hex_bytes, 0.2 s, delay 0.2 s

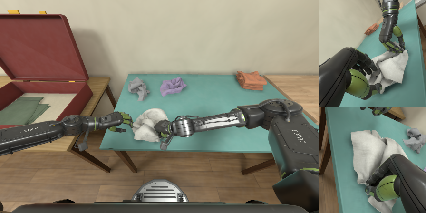R 8 552 275, 0 100 0, -75 0 67, 0, tips 14 34 125, 20 48 125, 5 49 126, -12 47 121, -28 49 109. L -168 484 288, 42 89 19, -80 46 -38, 29, tips 15 -25 125, 21 -69 125, 4 -69 125, -13 -70 122, -28 -71 109. Base. Head 0 48. Camera 1368, 0 74 67, 100 0 0

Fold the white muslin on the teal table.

7E77F57C1800800800FFF800800800800800800800800800800800800800800800800800800800800800B27800800800800800800800800800800800800800800800800800800800800
